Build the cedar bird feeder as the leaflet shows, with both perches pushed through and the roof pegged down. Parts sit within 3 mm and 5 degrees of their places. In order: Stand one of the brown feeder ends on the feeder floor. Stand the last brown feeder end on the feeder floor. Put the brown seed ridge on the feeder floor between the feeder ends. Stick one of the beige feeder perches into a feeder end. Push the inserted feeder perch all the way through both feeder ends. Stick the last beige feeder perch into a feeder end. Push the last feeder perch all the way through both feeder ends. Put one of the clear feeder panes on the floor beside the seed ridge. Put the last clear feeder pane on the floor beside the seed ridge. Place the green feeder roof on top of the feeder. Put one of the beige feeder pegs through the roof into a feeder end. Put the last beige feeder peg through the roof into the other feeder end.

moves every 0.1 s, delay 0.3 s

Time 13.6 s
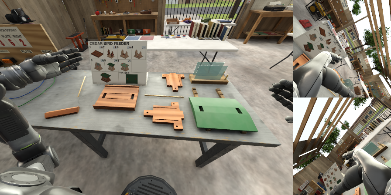C545 R590545299411489543545481587096t515488623i521606624m504606625r487607622l472604602e611606198 L434530344595486528525479405096t515512623i521394624m504394625r487393622l472396602e397606279 E516540

hold
L507497503501501501500
L518493507502502503500
R501500501 L527496511505505507500
L529504512508508512500
L530514513512512516500
L531521513515515520500
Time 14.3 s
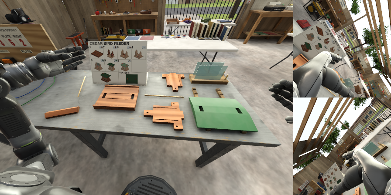C545 R590545299411489543545481587096t515488623i521606624m504606625r487607622l472604602e611606198 L439529345596489526523482404096t515512623i521394624m504394625r487393622l472396602e396605280 E516540

L532527514516516522500
L533529514516516523500
L533530513516517523500
L533529512517517523500e507491520
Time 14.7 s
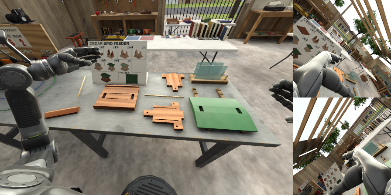C545 R590545299411489544545481587096t515488623i521606624m504606625r487607622l472604602e611606198 L451536350599510508507503400096t515512623i521394624m504394625r487393622l472396602e397603284 E516540

R500499500 L533529512517517523500e509490522
L534529512517516524500e510488523
L533529512517516523500
L533530511517516523500
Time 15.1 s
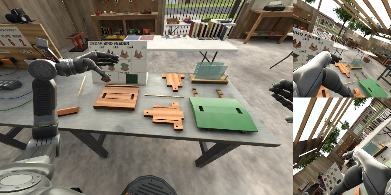C545 R590545299411489544545481587096t515488623i521606624m504606625r487607622l472604602e611606198 L465550354591541490479524405096t515512623i521394624m504394625r487393622l472396602e398599290 E516540

L534530511517516523500
L535529510517516523500
L535530510517517523500
L534530509517517523500
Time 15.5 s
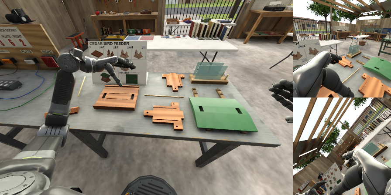C545 R590545299411489544545481587096t515488623i521606624m504606625r487607622l472604602e611606197 L478564359569571484448533421096t515512623i521394624m504394625r487393622l472396602e403595300 E516540

L535531509517517523500
L534530509517516523500
L534531508517516522500
L534530508517516522500
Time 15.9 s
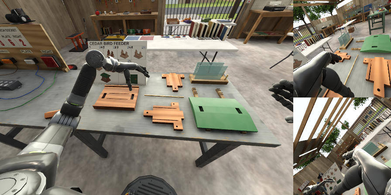C545 R590545299411489544545481587096t515488623i521606624m504606625r487607622l472604602e610606197 L491577363538592491421527445096t515512623i521394624m504394625r487393622l472396602e412590310 E516540

L529527506515514519500
L522520505512511515500
L513513502507507509500
L506505501503503504500
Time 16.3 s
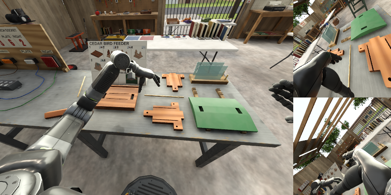C545 R590545299411489544545481587096t515488623i521606624m504606625r487607622l472604602e610606197 L502589367510599506406511467096t515512623i521394624m504394625r487393622l472396602e424586318 E516540

L500500500
hold
hold
hold
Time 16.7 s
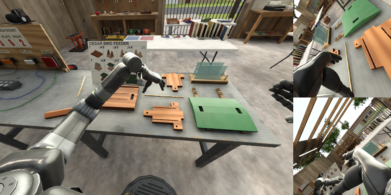C545 R590545299411489544545481587096t515488623i521606624m504606625r487607622l472604602e610606197 L508595369495598517402499478096t515512623i521394624m504394625r487393622l472396602e431584320 E516540

hold
L498498499
hold
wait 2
B501501498
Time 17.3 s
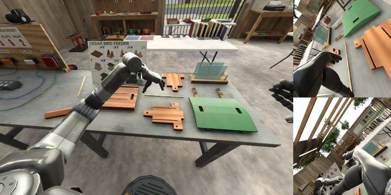C545 R590545299411489544545481587096t515488623i521606624m504606625r487607622l472604602e610606197 L508595369496599517402500478096t515512623i521394624m504394625r487393622l472396602e430584320 E516540

B507504489
B518509472
B529515454
B538520440
B543522435
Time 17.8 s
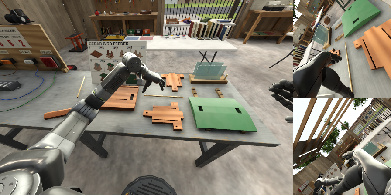C545 R590545299411489543545481587096t515488623i521606624m504606625r487607622l472604602e610606198 L508595369496598517402500478096t515512623i521394624m504394625r487393622l472396602e430584321 E516540

B544522433
B539519440
B530515453
B519510470
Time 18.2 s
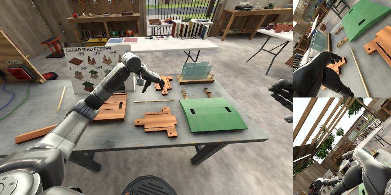C545 R590545299411489544545481587096t515488623i521606624m504606625r487607622l472604602e611606198 L508595369496599517402500478096t515512623i521394624m504394625r487393622l472396602e430584320 E516540

hold
hold
hold
hold
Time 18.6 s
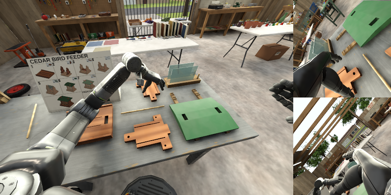C545 R590545298411489544545481587096t515488623i521606624m504606625r487607622l472604602e610606196 L508596368496599516402500478096t515512623i521394624m504394625r487393622l472396602e430584319 E516540

hold
hold
hold
hold
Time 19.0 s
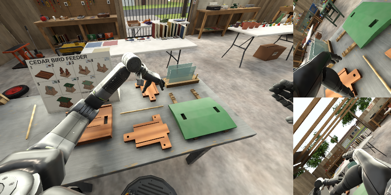C545 R590545299411489543545481587096t515488623i521606624m504606625r487607622l472604602e610606198 L508595369496598517402500478096t515512623i521394624m504394625r487393622l472396602e430584321 E516540

hold
hold
Li501500500r500513502l500503502
Li502500500m501500500r501546492l502524507
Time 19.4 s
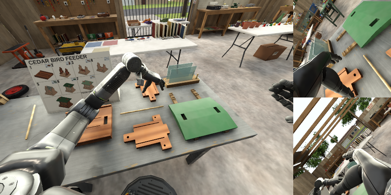C545 R590545299411489544545481587096t515488623i521606624m504606625r487607622l472604602e610606197 L508595369496599517402500478096t515512623i521394624m504394625r487393622l472396602e430584320 E516540

Lm502500500r502562468l506556494
Li502500500r502551450l507562465
Lr501522455l505540454
Lr501505476l502511463
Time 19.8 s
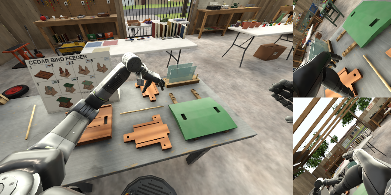C545 R590545299411489544545481587096t515488623i521606624m504606625r487607622l472604602e610606197 L508595369496599517402500478096t515512623i522395624m504394625r488423620l473410608e430584320 E516540

Lr501501493l500500487
Lt500499500i500503501m500501500r501500495l500499494
L499488499t500494501i500510501m500507500
L499473498t500489501i500515501m500512500
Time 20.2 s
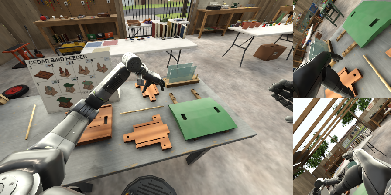C545 R590545299411489544545481587096t515488623i521606624m504606625r487607622l472604602e610606197 L508595369496599517402500478096t515512623i524395624m506394625r490460570l479462563e430584320 E516540

L501459495t500485501i500512500m500512500
L502454491t500487500i500510499m500512500
L503457484t500488500i500504500m500512500
L503466479t500494500i500505500m500510500
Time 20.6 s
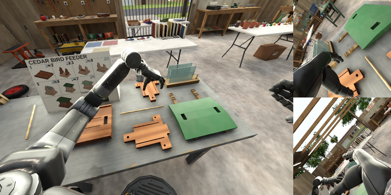C545 R590545299411489544545481587096t515488623i521606624m504606625r487607622l472604602e610606197 L508589369496599517402500478084t515504624i524407626m506403625r490460566l478461560e431582321 E516540

L505477473t500495500i500505500m500505500
L506485469t500494500i500504500
L505492472t499500500i500501500m501501500
L503496481t500495500i500503500m500503500
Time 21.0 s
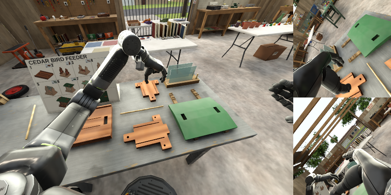C545 R590545299411489544545481587096t515488623i521606624m504606625r487607622l472604602e610606197 L509574363496598517402500478062t515492624i524413625m506415625r490460566l478461559e434574325 E516540

L498500497t500501500i500501500m500501500
L494502514
L492507526i500499500
L491513529
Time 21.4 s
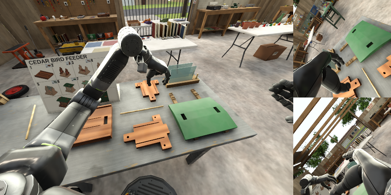C545 R590545299411489544545481587096t515488623i521606624m504606625r487607622l472604602e610606198 L512570353496598517402500478055t515488624i524418625m506418625r490460566l478461559e435573325 E516540

L492524527
L493534522
L494544515
L496550510
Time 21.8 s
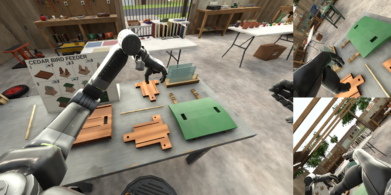C545 R590545299411489544545481587096t515488623i521606624m504606625r487607622l472604602e610606197 L509574362496599516402499478056t515489624i524418625m506418625r490460566l478461559e434574325 E516540

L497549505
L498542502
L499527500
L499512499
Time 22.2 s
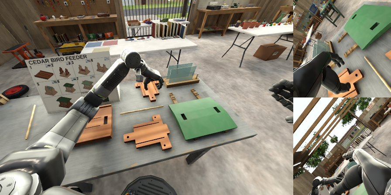C545 R590545299411489544545481587096t515488623i521606624m504606625r487607622l472604602e610606197 L508590368496599516402499478056t515489624i524418625m506418625r490460566l478461559e431582321 E516540

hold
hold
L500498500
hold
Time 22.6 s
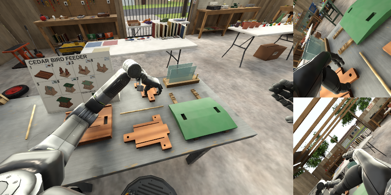C545 R590545299411489544545481587096t515488623i521606624m504606625r487607622l472604602e610606197 L507603369496599517402500478056t515489624i524418625m506418625r490460566l478461559e429588318 E516540

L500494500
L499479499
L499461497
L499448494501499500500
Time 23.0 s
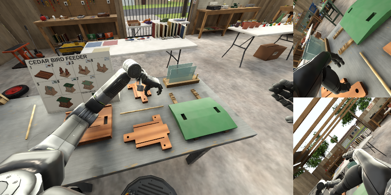C545 R590545299411489544545481587096t515488623i521606624m504606625r487607622l472604602e610606197 L507603369496599517402500478056t515489624i524418625m506418625r490460566l478461559e429588318 E516540

L498446490
L498451485500499500500
L498459478
L497471472
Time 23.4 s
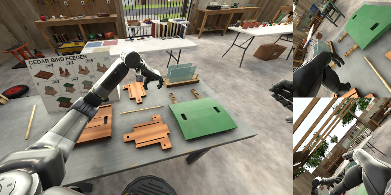C545 R590545299411489544545481587096t515488623i521606624m504606625r487607622l472604602e610606197 L508587368496598517403500477056t515489624i524418625m506418625r490460566l478461559e430582321 E516540

L495480469500499500500
L492490473
L490495481
L487500496
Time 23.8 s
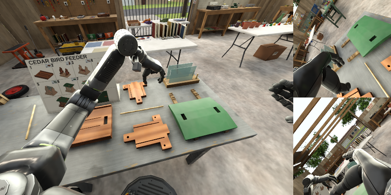C545 R590545299411489543545481587096t515488623i521606624m504606625r487607622l472604602e610606197 L507572358496598517403500477056t515489624i524418625m506418625r490460566l478461559e431574324 E516540

L484503510
L484508523499499500500
L487515529
L489526528
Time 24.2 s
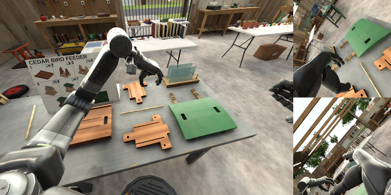C545 R590545299411489544545481587096t515488623i521606624m504606625r487607622l472604602e610606198 L503570353496598518403500476056t515489624i524418625m506418625r490460566l478461559e428575324 E516540

L491537522
L493548515501499500500
L496552509
L497550504
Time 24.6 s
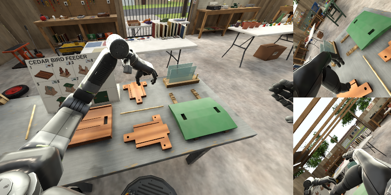C545 R590545299411489544545481587096t515488623i521606624m504606625r487607622l472604602e610606197 L498576363496599516403500475056t515489624i524418625m506418625r490460566l478461559e425577322 E516540

L499539501
L499522500
L500507500500499499500
hold
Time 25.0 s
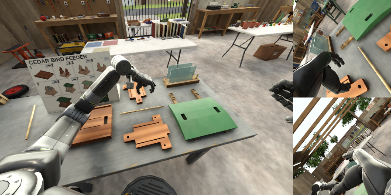C545 R590545299411489544545481587096t515488623i521606624m504606625r487607622l472604602e610606197 L496599367495598517403500474056t515489624i524418625m506418625r490460566l478461559e421587316 E516540

L500498499500500500500
L499494499
L499480500
L499465500
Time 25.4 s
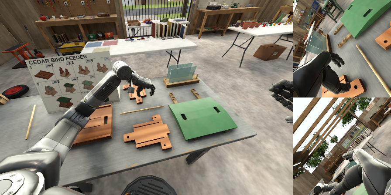C545 R590545299411489544545481587096t515488623i521606624m504606625r487607622l472604602e610606197 L496603367496598517404500473056t515489624i524418625m506418625r490460566l478461559e420589314 E516540

L498452499
L496448498
L493449498
L490457498
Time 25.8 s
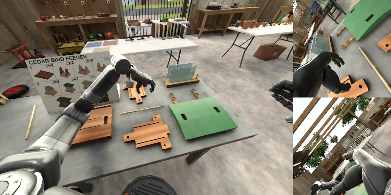C545 R590545299411489544545481587096t515488623i521606624m504606625r487607622l472604602e610606197 L496596367495598517404500474056t515489624i524418625m506418625r490460566l478461559e421586316 E516540

L487470497
L484484496
L483498496
L483511497
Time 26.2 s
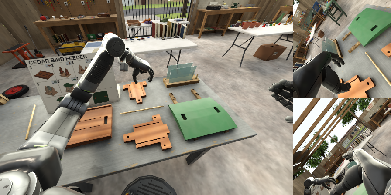C545 R590545299411489544545481587096t515488623i521606624m504606625r487607622l472604602e610606197 L494576367496598517403500474056t515489624i524418625m506418625r490460566l478461559e423576321 E516540

L486527497
L489540497
L493549498
L495551499
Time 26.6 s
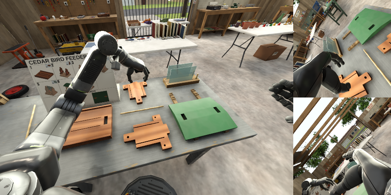C545 R590545299411489544545481587096t515488623i521606624m504606625r487607622l472604602e610606197 L487575365496598517404500474056t515489624i524418625m506418625r490460566l478461559e418576320 E516540

L498546499500501500500
L499536500
L500520500
hold
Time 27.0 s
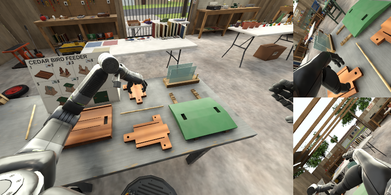C545 R590545299411489544545481587096t515488623i521606624m504606625r487607622l472604602e610606197 L485595365495598517403500474056t515489624i524418625m506418625r490460566l478461559e412585312 E516540

hold
L500509499
L500518499
L500523500
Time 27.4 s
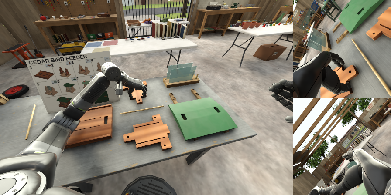C545 R590545299411489544545481587096t515488623i521606624m504606625r487607622l472604602e610606197 L485603365496598517403500475056t515489624i524418625m506418625r490460566l478461559e410590309 E516540

L499519500500499499500
L499512500
hold
L500500500
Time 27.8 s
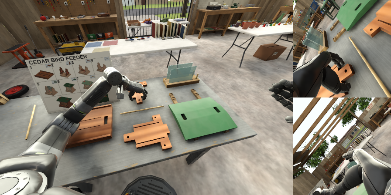C545 R590545299411489544545481587096t515488623i521606624m504606625r487607622l472604602e610606197 L485610365495598517403500475056t515489624i524418625m506418625r490460566l478461559e410592307 E516540

Lt500497500i500503500m500503500
Lt500491500i500508500m500508500
Lt500488500i500512500m500512500
Lt500489500i500512500m500512500
Lt500490500i500511500m500501500
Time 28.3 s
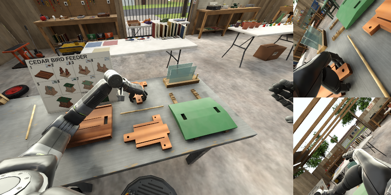C545 R590545299411489544545481587096t515488623i521606624m504606625r487607622l472604602e610606198 L485612365496598517403501474054t515488624i524419625m506419625r490460566l478461559e409593306 E516540

Lt500500499i500498500m500499500
Lt501496498i500499499m500501498r500500498l500500498
Lt501490497i499502499m500505498r500500497l501500497
Lt501491498
